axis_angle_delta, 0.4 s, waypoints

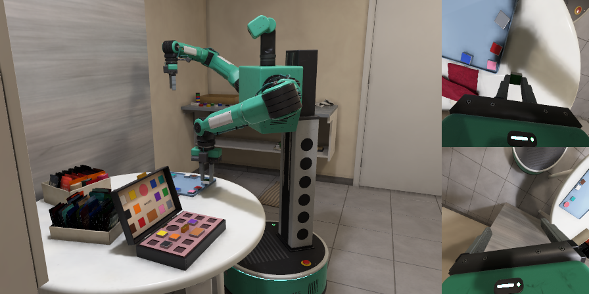R 468 -339 1107, 0 0 -100, 0 100 0, 110. L 418 305 800, 1 0 -100, -86 52 -1, 25. Base. Camera 665 1563 1258, -23 -94 -25, -97 24 -1

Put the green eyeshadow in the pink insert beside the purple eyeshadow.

right position: 0.0 0.0 0.0; rotation: -0.74 -0.67 -0.05 0.1
left position: 4.3 13.9 1.4; rotation: 0.02 0.03 -1.00 5.5; gripper: 2.0
base: 0.0 0.0 0.0
